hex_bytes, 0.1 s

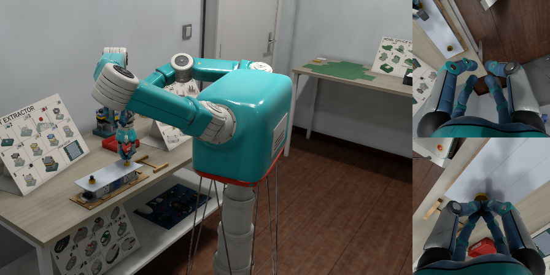R -288 805 1557, -2 100 2, -82 -3 58, 9, tips 0 -11 123, 10 0 123, 0 11 123, -11 0 123. L -265 554 1308, 0 100 0, 96 0 -28, 21, tips 0 17 123, 17 0 123, 0 -17 124, -17 0 123. Base. Camera 912, 2 41 91, 100 -4 0

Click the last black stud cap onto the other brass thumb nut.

8037FC824800800800FFF800800800800800800800800800800800800800800800800800800D5B800800800800800800800800800800800800800800800
